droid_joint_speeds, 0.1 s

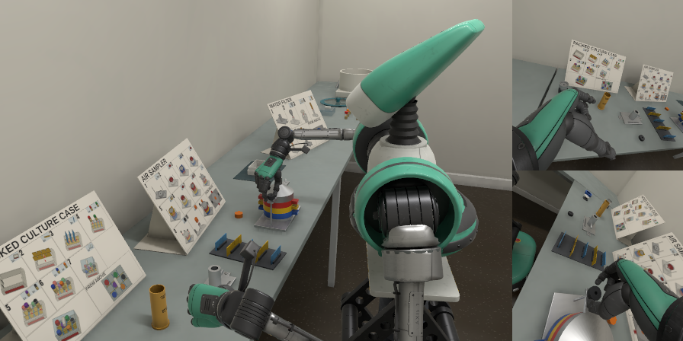R joints -27 76 25 93 111 -70 -69, 381 -457 131, 0 0 -100, 52 85 0, 20, tips 15 23 124, 15 71 126, 6 44 73, -10 40 64, -21 39 59. L joints -6 26 36 122 86 -86 21, 377 284 242, 0 -82 -57, -100 1 -1, 68, tips 15 9 124, 15 -103 125, 6 -44 74, -10 -40 66, -21 -39 60. Torso joints 349. Base. Camera 155 1067 828, 17 -92 -36, -98 -17 -1

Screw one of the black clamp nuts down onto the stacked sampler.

[0.48, 0.92, -1.20, -0.32, 1.06, 0.13, -1.08, 0.84, -0.010, -0.042, -0.007, 0.000, 0.000, 0.000, 0.000, 0.000, 0.000, 0.000, 0.000, 0.000, -0.004, 0.000, 0.010, 0.00, 0.00, 0.00, 0.00, 0.00, 0.00, 0.00, 0.30, 0.000, 0.000, 0.000, 0.000, 0.000, 0.000, 0.000, 0.000, 0.000, 0.000, 0.000, 0.000, 0.000, 0.000, 0.000, 0.000, 0.000, 0.000, 0.00]
